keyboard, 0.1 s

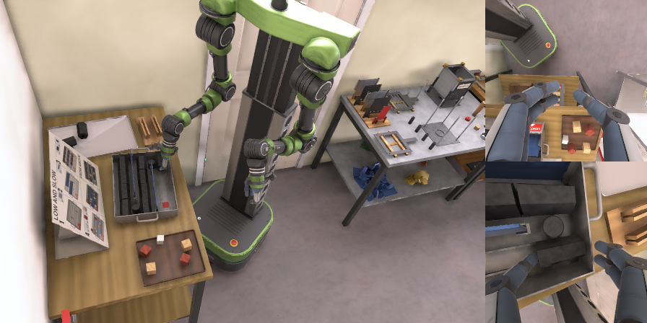R -167 1425 1185, -28 92 29, -16 -34 92, 85, tips 0 -52 146, 12 50 146, -12 50 146. L 239 1283 905, 0 100 0, 26 0 -96, 21, tips 0 20 146, 12 -18 146, -12 -19 147. Base. Camera 1484, 12 76 64, 99 -16 0

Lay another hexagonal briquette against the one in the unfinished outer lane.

R> r6 s2 z4 thumb 0 -5 0 index 0 4 0 middle 0 4 0 L> x1
